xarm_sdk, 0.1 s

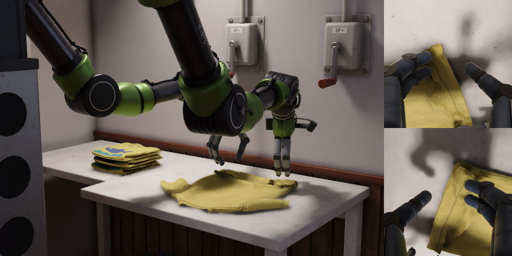R 712 -99 54, 5 0 -100, -91 -40 -5, 46, tips 0 -32 145, 12 31 147, -12 31 147. L 713 82 54, 5 0 -100, 91 -41 5, 45, tips 0 32 145, 12 -31 147, -12 -31 147. Base. Camera -561 -830 431, 76 62 -18, 63 -77 -1
right.set_servo_cartesian([712.1, -98.6, 54.4, -177.2, -1.4, -66.3])
right.set_gripper_position(311)
right.move_thumb(0.0, -32.1, 145.4)
right.move_index(11.5, 31.1, 146.7)
right.move_middle(-11.5, 31.0, 146.6)
left.set_servo_cartesian([712.5, 81.7, 53.7, 177.1, -1.1, 66.1])
left.set_gripper_position(306)
left.move_thumb(0.0, 31.8, 145.4)
left.move_index(11.5, -30.9, 146.8)
left.move_middle(-11.5, -30.6, 146.7)
base.move(0.0, 0.0, 0.0)

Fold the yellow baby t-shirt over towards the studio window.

right.set_servo_cartesian([707.1, -98.7, 66.4, -176.1, -2.1, -64.8])
right.set_gripper_position(298)
right.move_thumb(0.0, -31.2, 145.4)
right.move_index(11.5, 30.1, 146.7)
right.move_middle(-11.5, 30.0, 146.6)
left.set_servo_cartesian([707.5, 81.5, 65.7, 175.9, -1.6, 64.6])
left.set_gripper_position(294)
left.move_thumb(0.0, 30.9, 145.4)
left.move_index(11.5, -30.6, 146.7)
left.move_middle(-11.5, -29.6, 146.7)
